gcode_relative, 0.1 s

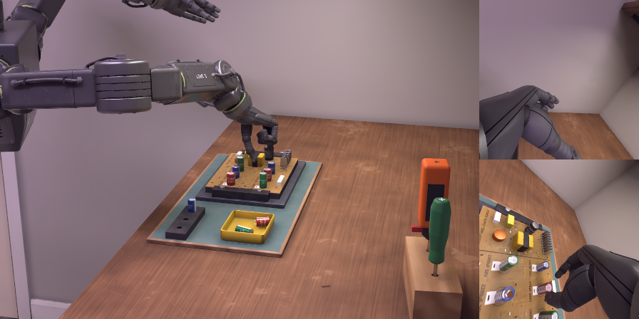R 612 -96 911, 12 -13 -98, 87 49 4, 15, tips 13 20 105, 13 58 105, 6 37 56, -8 35 50, -18 34 46. L 528 240 1156, 83 -33 -45, -34 -94 7, 81, tips 13 10 103, 18 -89 104, 3 -89 105, -11 -90 102, -24 -88 86. Camera 402 -1690 1480, 10 94 -34, 99 -10 0

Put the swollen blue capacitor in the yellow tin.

T1 G91 G1 X-7.2 Y2.5 Z-0.9 A-3.3 B-2.5 C4.9 S17.2
T1 M100 (middle) -1.0 -0.1 3.5
T1 M100 (ring) -0.9 0.1 0.8
T1 M100 (little) 0.3 -1.6 2.2
